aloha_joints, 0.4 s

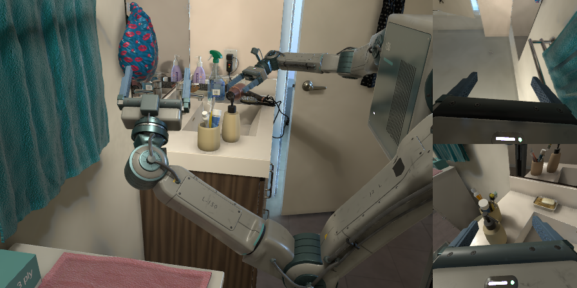R joints 5 74 54 -44 74 -83, 529 -734 210, 68 57 -46, 62 -78 -7, 110. L joints 29 -6 94 -62 64 -69, 620 42 428, 10 -74 66, 99 14 1, 110. Torso joints 822. Camera 381 760 597, 14 -91 -40, -99 -16 2
[0.500, -0.101, 1.643, -1.075, 1.118, -1.207, 1.00, 0.089, 1.286, 0.951, -0.761, 1.284, -1.451, 1.00, 0.822]

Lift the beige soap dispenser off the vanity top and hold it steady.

[0.569, -0.210, 1.290, -0.761, 1.297, -1.556, 1.00, 0.081, 1.207, 0.944, -0.929, 1.358, -1.594, 1.00, 0.822]
